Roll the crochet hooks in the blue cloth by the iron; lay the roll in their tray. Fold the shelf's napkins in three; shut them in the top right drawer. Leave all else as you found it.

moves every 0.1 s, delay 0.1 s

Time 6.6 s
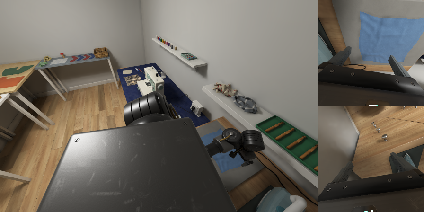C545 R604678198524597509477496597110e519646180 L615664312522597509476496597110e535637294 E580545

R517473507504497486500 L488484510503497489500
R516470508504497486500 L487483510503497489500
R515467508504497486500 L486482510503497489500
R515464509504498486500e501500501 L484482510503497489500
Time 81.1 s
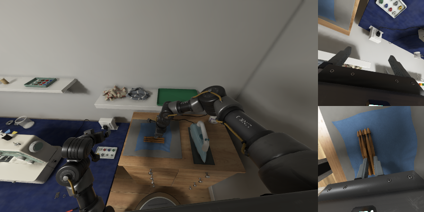C545 R493677351475597502507500600017e558572333 L412635329479571567405500470110e445646240 E495545

R500494500
hold
R500500500
hold
R500500499501502501500
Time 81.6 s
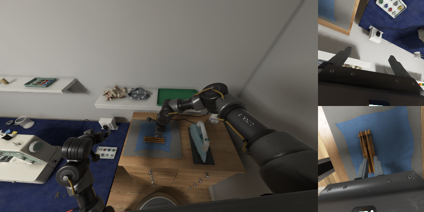C545 R493675351475597501507500600017e558571333 L412635329479571567405500470110e445646239 E495545

R501498498501505501500
R502497497501509501504
R503497496502513501500
R504497494502516501507
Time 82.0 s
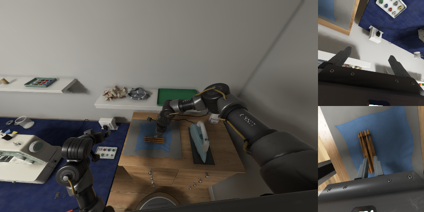C545 R493675350474596504514499599017e560572333 L412635329479571567405500470110e445646239 E495545

R505497493502517501500
R506498493502516501503e507500500
R505498493502516501500e507502499
R506498493502517501500e507504499
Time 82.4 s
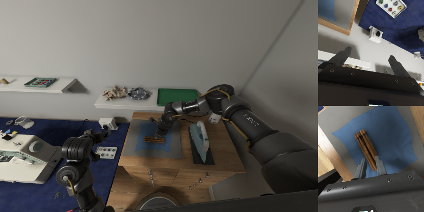C545 R496674347475596515539496592027e565573333 L412635329479571567405500470110e444646239 E495545

R506500492502517502500e507507498
R507501491503517502503
R508501491503517502500
R510502491504516501500
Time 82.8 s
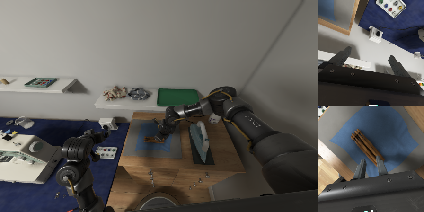C545 R498674344477594524561495579030e568576332 L412635329479571567405500470110e444646239 E495545

R510502491504516501500
R510502490503516502500
R510503490503516502500
R511504489504517502504
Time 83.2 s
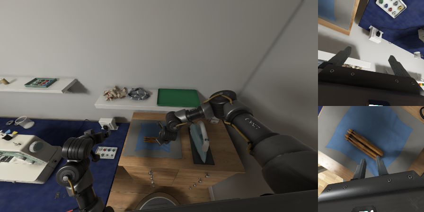C545 R502675341481593533576493565030e569579331 L412635329479571567405500470110e444646239 E495545

R509504490504516502500
R509505490504516503500
R508505490505516503500
R508507490505515504500
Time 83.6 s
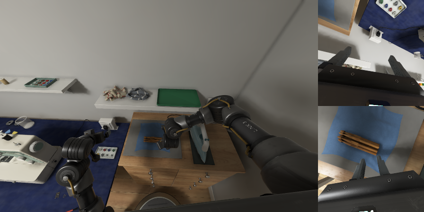C545 R507677336487589543591493542034e568587329 L412635329479571567405500470110e444646239 E495545

R507509490506515504500e491519493
R508511490506515504500e490522491
R507511490506515504500e489525489
R506510492505514504500e491524488
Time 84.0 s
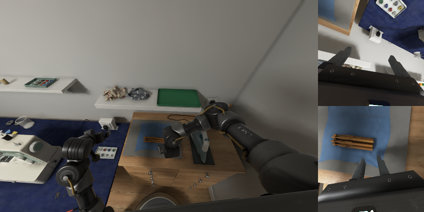C545 R510680332492585552598497521034e564595325 L412635329479571567405500470110e444646239 E495545

R504508494504511503500e492519490
R503506496503507502500e495513494
hold
hold
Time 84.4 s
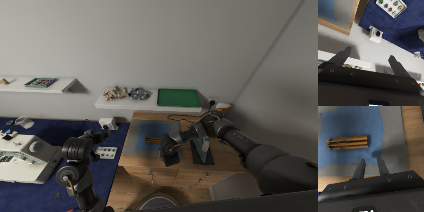C545 R511683330495582557600500508034e562601322 L412635329479571567405500470110e444646239 E495545

hold
hold
L502498502500501501500
L506494507502504503500
L511487515503509506500
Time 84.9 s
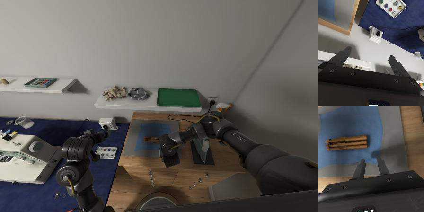C545 R512683329496582557600500507034e562601322 L413634330479570568404499471110e444646240 E495545

L518481523504514509500e490499514
L526475529506519513500e485498518
L534469533508523517500e482497522
L541465533509526520500e481496526
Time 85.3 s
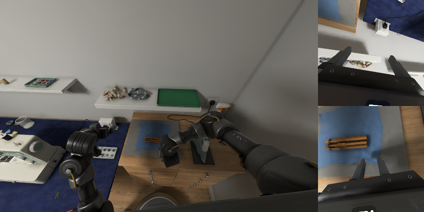C545 R512683329496582557600500507034e562601322 L422626340485562577401485493110e438645248 E495545

L549462532510529524500e478494529
L557462529511532528500e475491532
L563465525512534532500e473488533
L566471518512535535500e471485534
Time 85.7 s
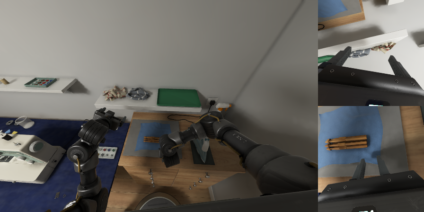C545 R512683329496582557600500507034e562601322 L439612351497549587414454523110e430643258 E495545

L567478510512536538500e469482534
L565488503513536541500e468478533
L560500496513536543500e467476532
L553514491512535544500e466473529
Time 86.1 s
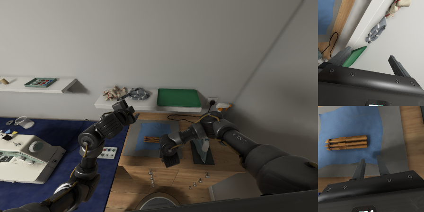C545 R512683329496582557600500507034e562601322 L469602356522538590478412542110e414632276 E495545

L542525487510533544500e466471527
L528535485509532544500e466469525
L515543484508531543500e466466521
L502548485506528541500e467468518
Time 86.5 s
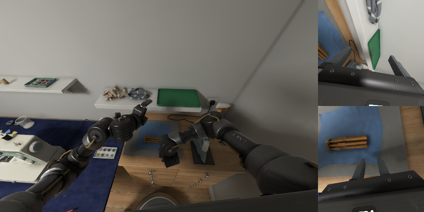C545 R511683329496582557600500507034e562601322 L484613351536544582552417522110e400620287 E495545

L490550486504525540500e469468517
L479549487502523537500e472468513
L472546489501520533500e474470509
L468542490500517530500e477473507
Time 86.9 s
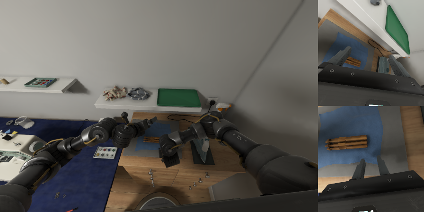C545 R512683329496582557600500507034e562601322 L479633345535560572590458492110e388607292 E495545

L467535491499514525500e481475505
L469528493498512521500e484479504
L472522494498509517500e488483503
L478516495498507513500e492487502
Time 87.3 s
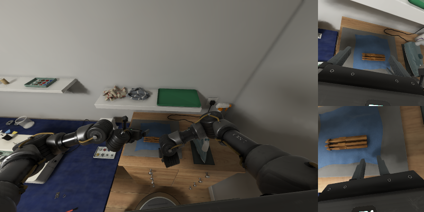C545 R512683329496582557600500507034e562601322 L468645342526570567596488475110e382600293 E495545

L486510497498504508500e495493502
L494505498499502504500e498496502
L498502499
hold
